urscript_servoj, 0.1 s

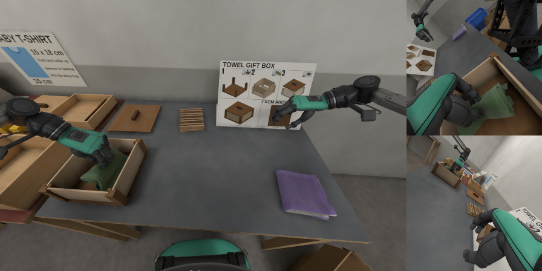R joints 81 74 -80 81 144 -69 -84, 507 -322 142, 9 34 -94, 24 91 35, 43, tips 15 18 124, 24 76 125, 6 76 125, -10 40 66, -22 39 60. L joints 95 83 -100 102 126 -73 -86, 397 321 84, -1 -1 -100, 11 99 -1, 9, tips 16 -29 125, 24 -53 126, 6 -54 125, -10 -43 56, -22 -42 51. Torso joints 237. Base. Head -3 40. Camera 141 -4 488, 67 -3 -74, -4 -100 1
servoj([1.4095, 1.2919, -1.3941, 1.4104, 2.5122, -1.1983, -1.4680]) # right
rq_move(141) # right
set_thumb([0.015, 0.018, 0.124]) # right
set_index([0.024, 0.076, 0.125]) # right
set_middle([0.006, 0.076, 0.125]) # right
set_ring([-0.010, 0.040, 0.066]) # right
set_little([-0.022, 0.039, 0.060]) # right
servoj([1.6620, 1.4405, -1.7448, 1.7833, 2.1925, -1.2707, -1.5068]) # left
rq_move(230) # left
set_thumb([0.016, -0.029, 0.125]) # left
set_index([0.024, -0.053, 0.126]) # left
set_middle([0.006, -0.054, 0.125]) # left
set_ring([-0.010, -0.043, 0.056]) # left
set_little([-0.022, -0.042, 0.051]) # left
set_torso([0.237])
set_base([0.000, 0.000, 0.0000])
set_head([-0.0447, 0.6999])

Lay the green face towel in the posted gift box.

set_index([0.024, 0.076, 0.126]) # right
set_middle([0.006, 0.077, 0.125]) # right
set_little([-0.021, 0.039, 0.059]) # right
servoj([1.6267, 1.4362, -1.7563, 1.7378, 2.1754, -1.2529, -1.5673]) # left
rq_move(254) # left
set_thumb([0.017, -0.050, 0.118]) # left
set_index([0.021, -0.042, 0.122]) # left
set_middle([0.005, -0.046, 0.121]) # left
set_little([-0.021, -0.042, 0.051]) # left
set_base([0.000, 0.000, 0.0003])
